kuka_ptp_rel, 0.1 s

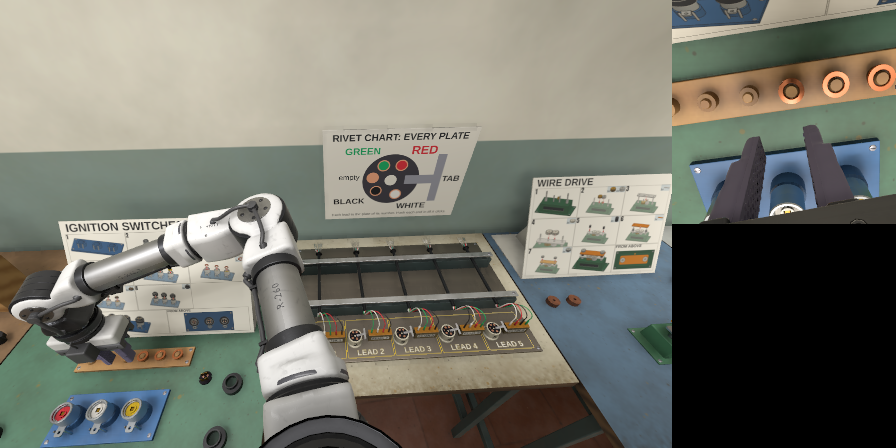R joints -10 94 -102 97 -87 77 -79, 526 445 78, 0 1 -100, 8 -100 -1, 30. Torso joints 678. Base. Camera 254 -4 677, 75 -4 -66, -5 -100 0

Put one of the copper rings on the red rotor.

PTP_REL {A1 0.38, A2 0.02, A3 -0.02, A4 -0.57, A5 0.14, A6 0.05, A7 0.07}
